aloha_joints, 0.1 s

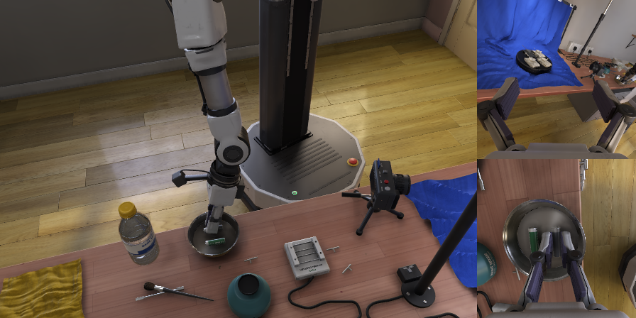R joints 108 49 94 66 25 -5, 430 -616 732, 6 -34 -94, -92 35 -19, 11. L joints 130 77 120 69 -43 19, 474 338 967, 71 -70 -7, -65 -69 33, 96. Torso joints 678. Camera 908 -795 1473, -61 33 -72, 52 86 -4
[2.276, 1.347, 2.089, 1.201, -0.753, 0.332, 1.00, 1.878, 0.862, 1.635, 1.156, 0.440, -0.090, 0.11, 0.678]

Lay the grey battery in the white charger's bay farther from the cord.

[2.276, 1.347, 2.089, 1.201, -0.753, 0.332, 1.00, 1.893, 0.868, 1.641, 1.167, 0.449, -0.108, 0.00, 0.678]
